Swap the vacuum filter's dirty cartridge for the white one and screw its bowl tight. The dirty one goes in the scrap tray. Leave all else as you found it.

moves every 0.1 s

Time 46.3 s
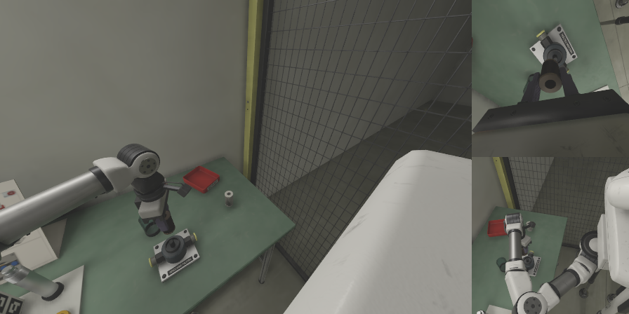C535 R447609321500600500521500402037e403553240

R504495548
R504508551
R504514551
R504515552e507512548
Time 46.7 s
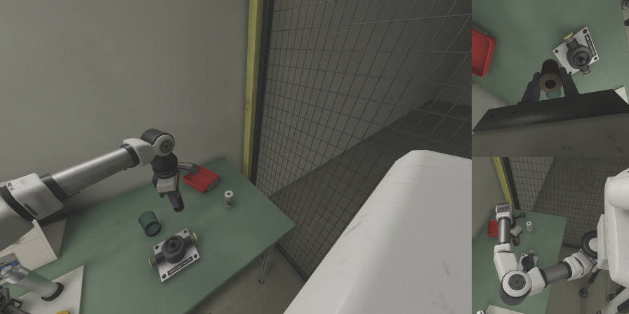C535 R448612342500600499521499402037e406553261

R504516552
R504516552
R504515552
R504516552
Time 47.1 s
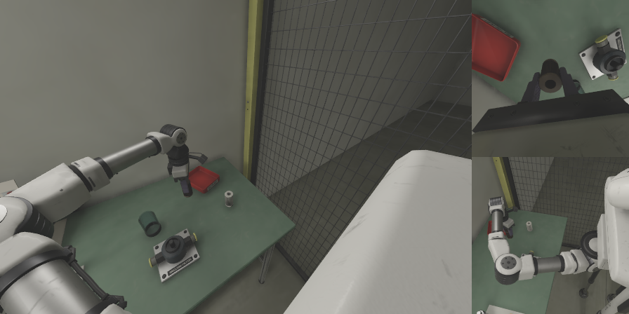C535 R450618364501600499521499402037e411558281

R504516552
R504516552
R504515552
R504515552
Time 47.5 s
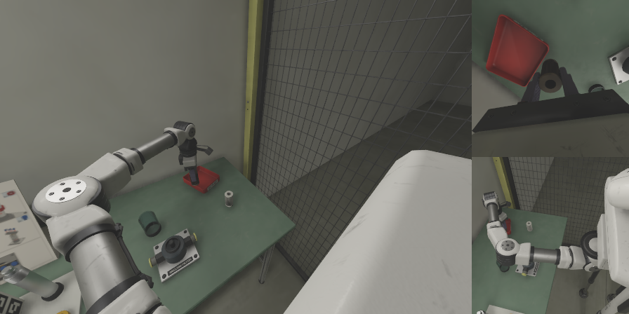C535 R452624386501600499521499402037e422564299

R503516551
R503515549502500501500
R503513540
R502509529
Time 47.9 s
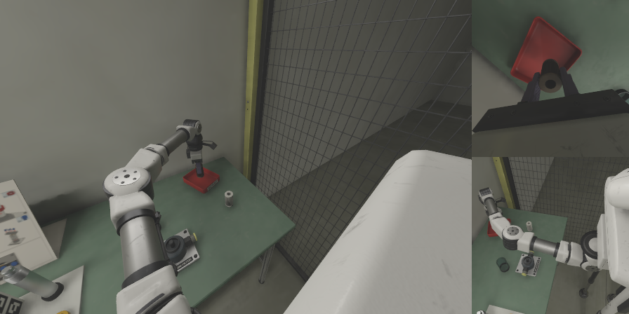C535 R454630404501600500521499402037e438570314

R500505516
hold
hold
hold
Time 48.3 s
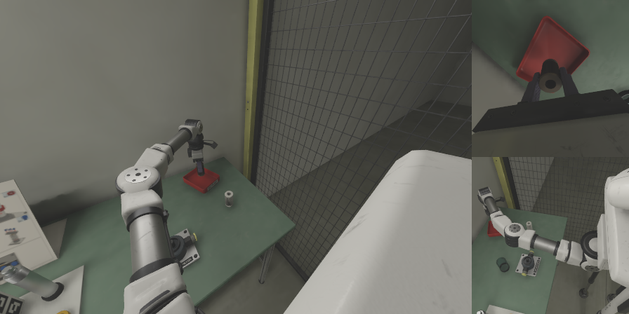C535 R454631407500600500521500402037e442572318

hold
R500511500
R500522500
R500526500
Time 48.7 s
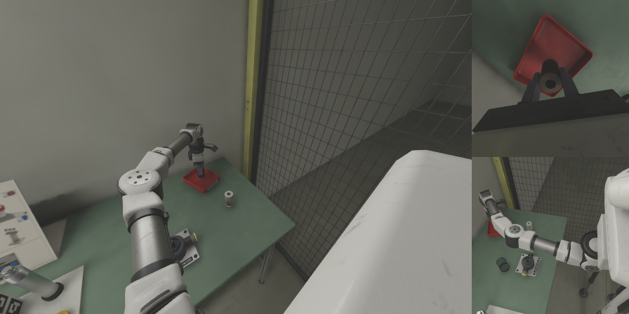C535 R454637407500600500521500402037e442574318

R500522500
R500516499
R500511500
R500506500
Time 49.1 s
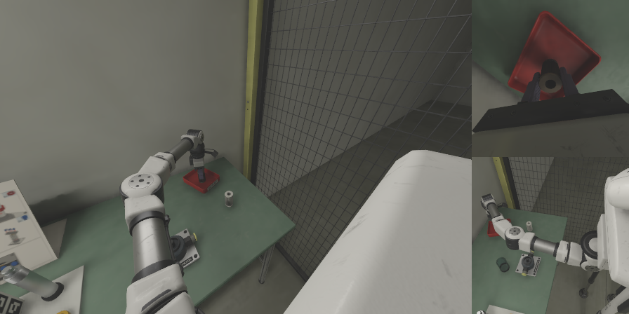C535 R454643407500600500521500402037e442577318

R500502500
hold
hold
R500502500500500500517
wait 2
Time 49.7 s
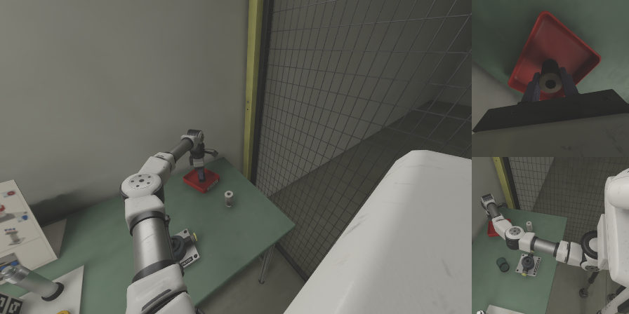C535 R454643407500600500521500402042e442578318

hold
hold
hold
R500493500
